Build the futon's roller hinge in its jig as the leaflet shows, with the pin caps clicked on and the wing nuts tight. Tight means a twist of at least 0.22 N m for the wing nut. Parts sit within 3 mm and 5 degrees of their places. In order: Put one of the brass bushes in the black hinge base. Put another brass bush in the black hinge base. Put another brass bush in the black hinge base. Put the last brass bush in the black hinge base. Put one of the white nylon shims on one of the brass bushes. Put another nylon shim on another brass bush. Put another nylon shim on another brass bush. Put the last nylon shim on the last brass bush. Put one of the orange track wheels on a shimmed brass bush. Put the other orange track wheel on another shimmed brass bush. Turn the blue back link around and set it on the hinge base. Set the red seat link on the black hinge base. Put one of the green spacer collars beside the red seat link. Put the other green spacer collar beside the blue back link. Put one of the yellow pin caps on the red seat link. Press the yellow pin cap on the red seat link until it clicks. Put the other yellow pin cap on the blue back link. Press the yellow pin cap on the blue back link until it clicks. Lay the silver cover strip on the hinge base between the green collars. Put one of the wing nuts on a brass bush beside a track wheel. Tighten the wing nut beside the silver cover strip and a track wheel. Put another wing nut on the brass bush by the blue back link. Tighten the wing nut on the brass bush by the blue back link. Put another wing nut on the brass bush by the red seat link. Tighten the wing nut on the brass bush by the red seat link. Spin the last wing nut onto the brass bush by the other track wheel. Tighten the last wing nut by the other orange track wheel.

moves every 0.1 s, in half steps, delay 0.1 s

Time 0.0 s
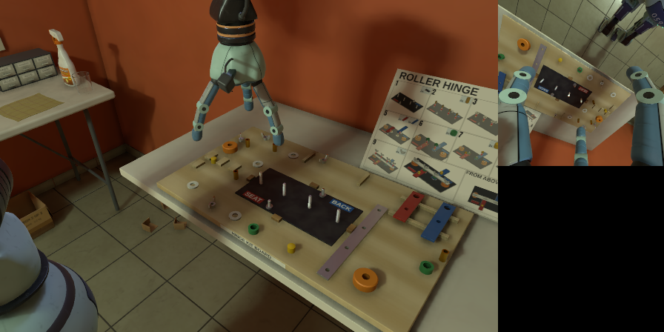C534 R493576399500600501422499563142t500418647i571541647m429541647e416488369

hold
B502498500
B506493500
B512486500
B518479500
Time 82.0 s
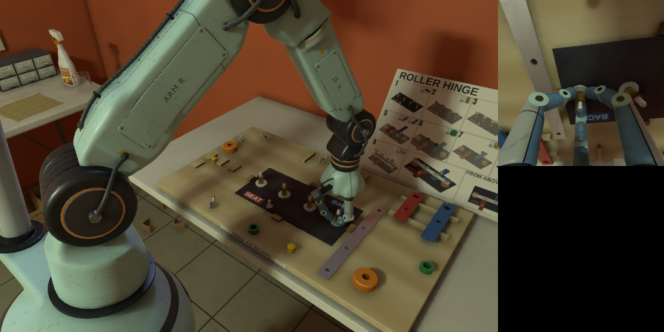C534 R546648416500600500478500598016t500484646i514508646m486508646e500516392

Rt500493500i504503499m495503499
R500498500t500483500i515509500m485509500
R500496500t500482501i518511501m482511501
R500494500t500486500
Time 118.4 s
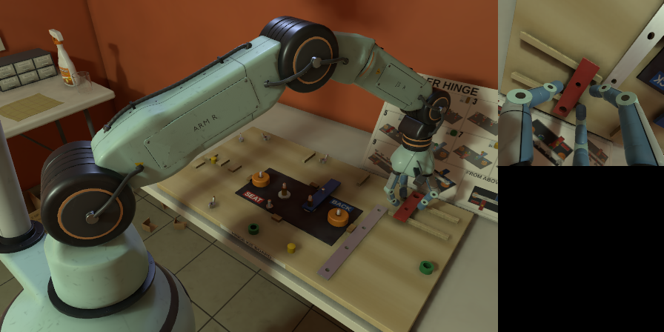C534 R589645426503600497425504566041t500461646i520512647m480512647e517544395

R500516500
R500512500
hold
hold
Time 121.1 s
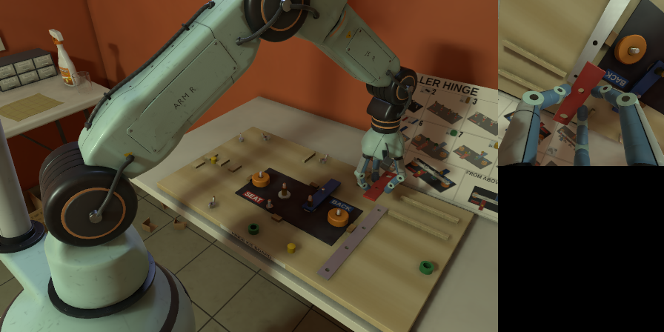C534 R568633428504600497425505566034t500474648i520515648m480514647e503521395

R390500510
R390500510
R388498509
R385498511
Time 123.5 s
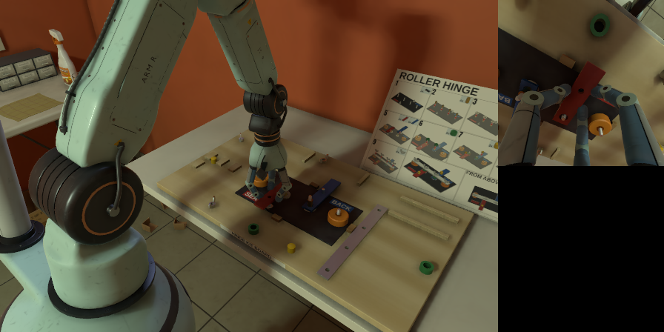C534 R507643433503600497425505566034t500474648i520515648m480514647e477505401

R500510500
R500510500
R500510500
R500510500
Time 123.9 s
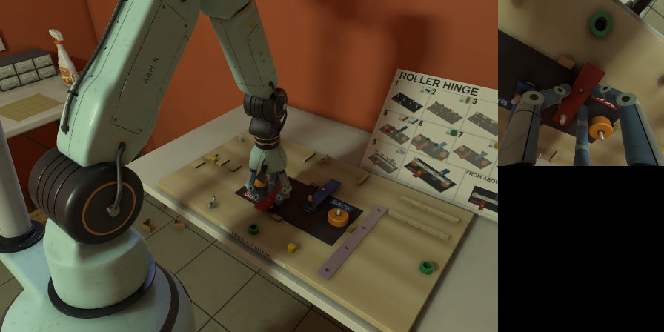C534 R507645433503600497425505566034t500474648i520515648m480514647e478507402

R500508500
R500508500
R500508500
hold
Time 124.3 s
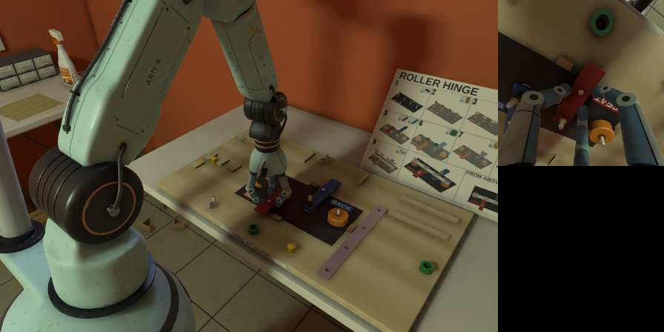C534 R507647433503600497425505566034t500474648i520515648m480514647e479508403

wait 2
Rt500509497i498495499m502495499
R498498502t500499500i499500500m501500500
R495498503t500498500i502501500m498501500
R497496504t500496500i504502500m496502500
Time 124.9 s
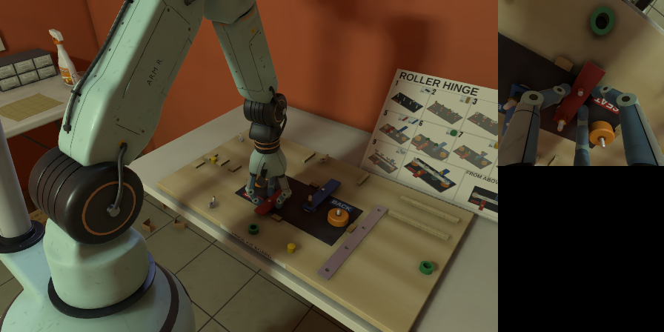C534 R507648433503600497425505566036t500472649i520515648m480515647e479508404

R498486502500502500500t500492499i510504500m490504500
R496474497500504500500t500491498i510503499m490503500
R492466480502514500500t500495498m493501499
R484464460502524500500t500499499i504500499
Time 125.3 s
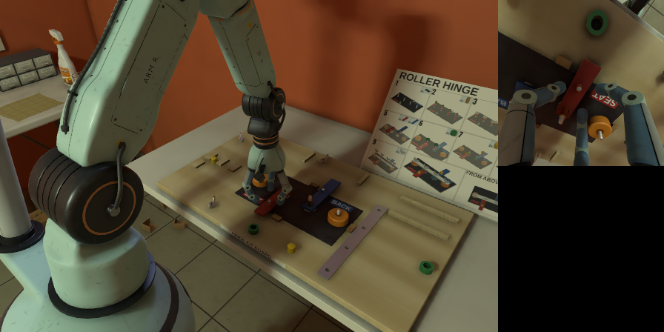C534 R506643432503600497429504570054t500463647i529518647m471518647e477505400

R476474440502532500500
R468488428504536503500t500501500
R470500428504536503500t500501500
R474506437502536502500
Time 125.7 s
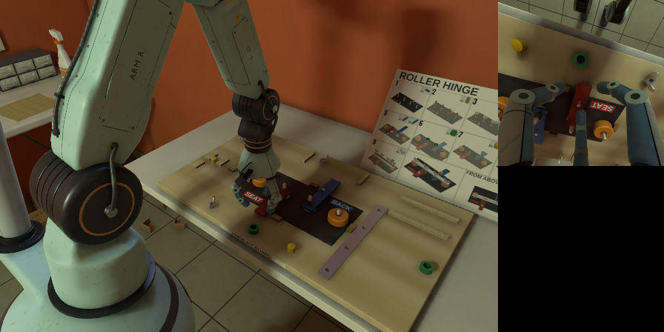C534 R500639419502600499446502584055t500464647i531518647m470518646e473499394

R479514453502532502500
R487520467502528502500
R493520482500518502500
R497516493500508502500
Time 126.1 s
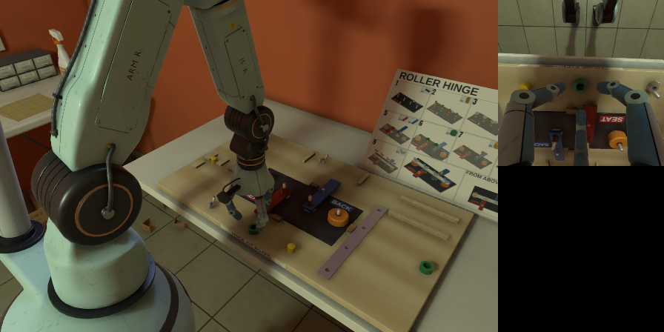C534 R496643410500600500466500594054t500465647i531518647m470518646e474498390

R500510500500502500500
hold
hold
hold
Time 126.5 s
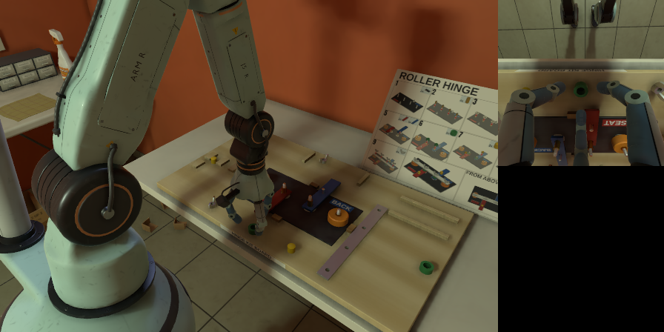C534 R496644410500600500468500595054t500465647i531518647m470518646e476499392

hold
R500506500t500505500i496497500m508495501
R498514500
R498518500t500505500i496497500m504498500
R500518500t500505500i495497500m504498500
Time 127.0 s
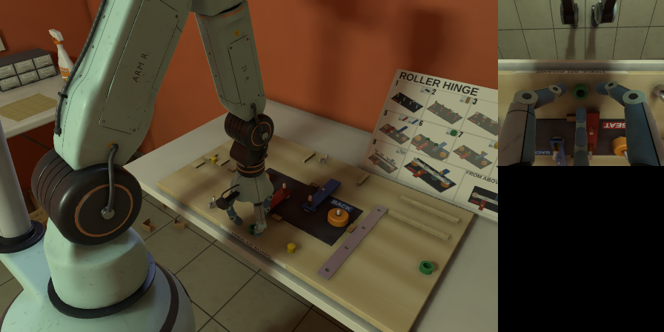C534 R496647410500600500468500595044t500470647i527516647m476514647e477501393

R500516498t500505500
R500512498t500501500i499499500m502499500
Rt500505498i493496497m507495497
Rt500501500i498499500m500499500
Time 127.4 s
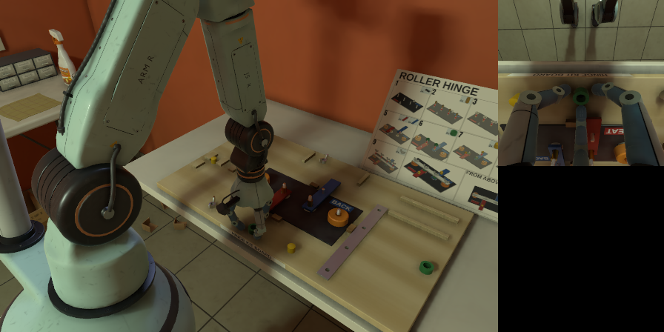C534 R496649409500600500468500595038t500473647i524514647m478513647e479503395

Rm499500500
hold
Rt500504500i497498500m504498500
Rt500505500i496498500m504498500
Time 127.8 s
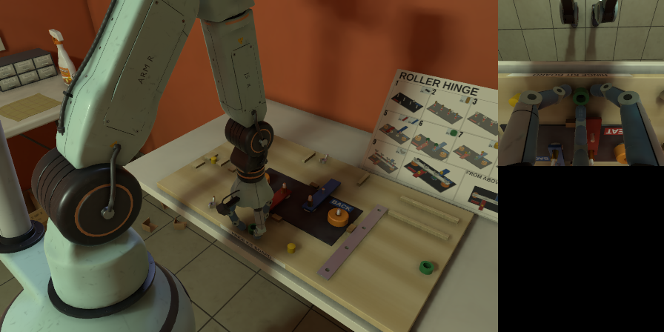C534 R496649409500600500468500595035t500475647i522513647m478512646e479503395

Rt500505500i496498500
Rt500504500i496498500m504498500
Rt500505500i496498500m504498500
Rt500505500i496498500m504498500
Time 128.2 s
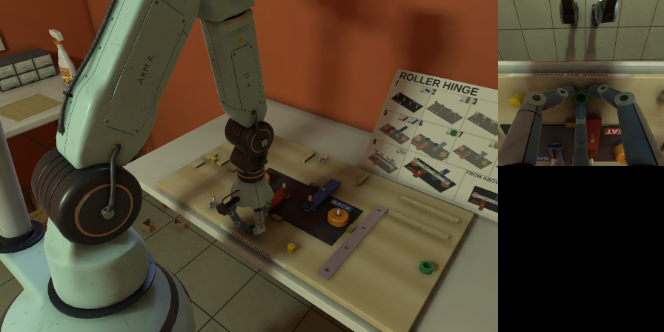C534 R496649409500600500468500595024t500480646i518510647m483510647e479503395

Rt500501499i499499499m501499499
Rt500504498i494496497m506496497
Rt500508496i488493494m511493494
Rt500511495i486492493m514492493
hold
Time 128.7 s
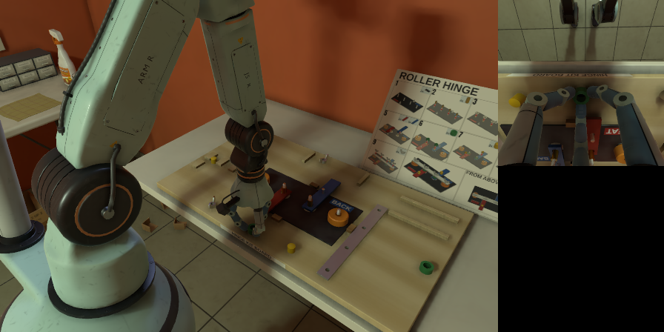C534 R496649409500600500468500595020t500482646i516509646m484509646e479503395

hold
R500484500m512493493
R502464502
R506442509
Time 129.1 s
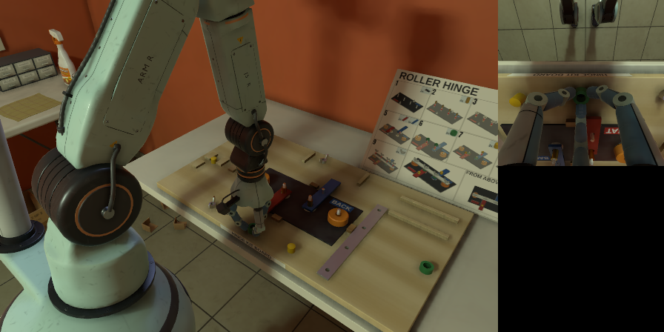C534 R496648409500600500468500595020t500482646i516509646m485509646e478502394

R514430523
R531444547
R547466571
R556484585
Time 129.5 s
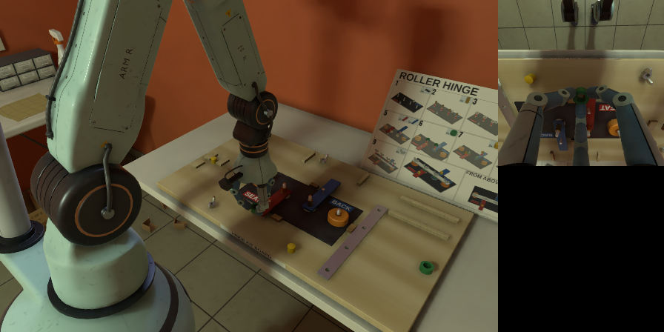C534 R501634417500600500468500595020t500482646i516509646m485509646e471496389

R557494587
R553504580
R548512573
R536524554
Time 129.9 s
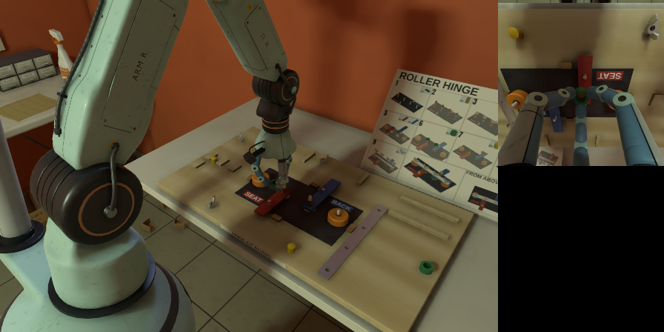C534 R513634435500600500468500595020t500482646i516509646m485509646e478503398

R522532533
R509530514
R503524505
hold
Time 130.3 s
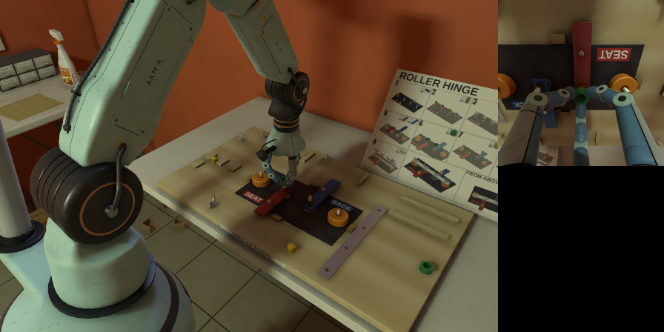C534 R517639442500600500468500595020t500482646i516509646m485509646e481508402

hold
R498500498
hold
hold
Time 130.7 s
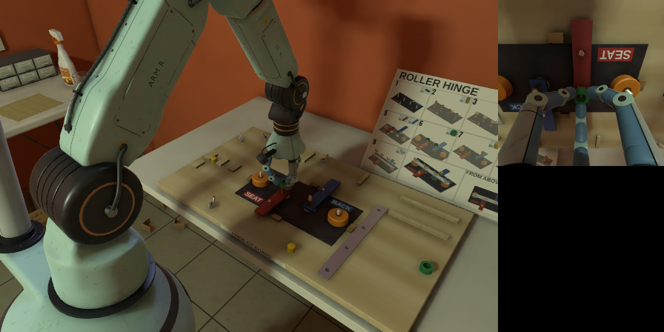C534 R517641441500600500468500595020t500482646i516509646m485509646e482509403

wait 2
R500502500
hold
R500504500
R500506500
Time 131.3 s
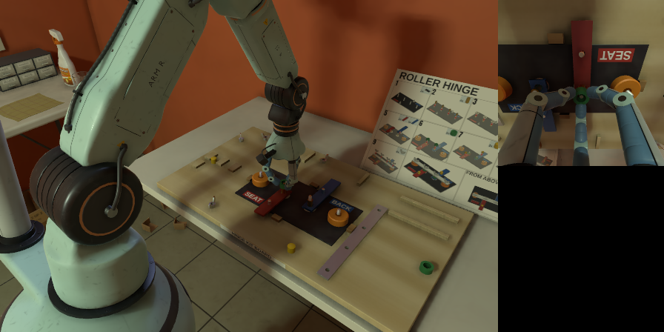C534 R517641441500600500468500595020t500482646i516509646m485509646e482509403

R500508500
R500508500
R500510500
R500510500
